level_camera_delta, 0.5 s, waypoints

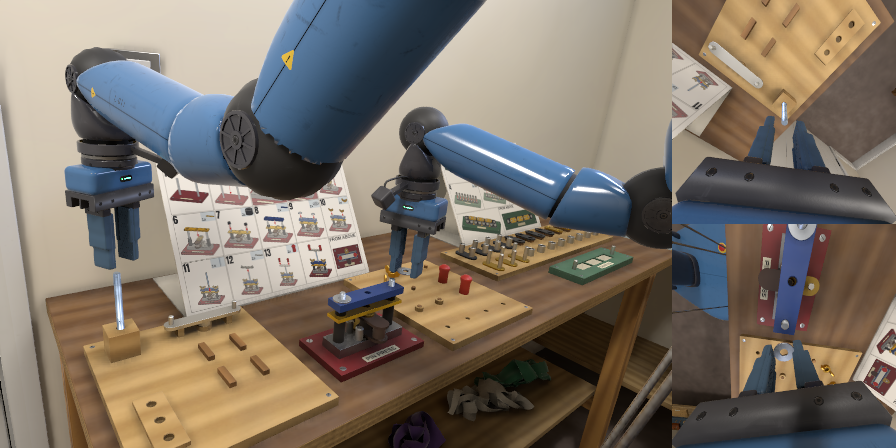R 140 280 695, 0 100 1, -84 0 54, 27. L -278 238 562, 0 100 0, -38 0 -93, 28. Base. Camera 1204, 2 30 96, 100 -7 0

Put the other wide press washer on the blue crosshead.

R475499476500539501473 L500500500 B500500500
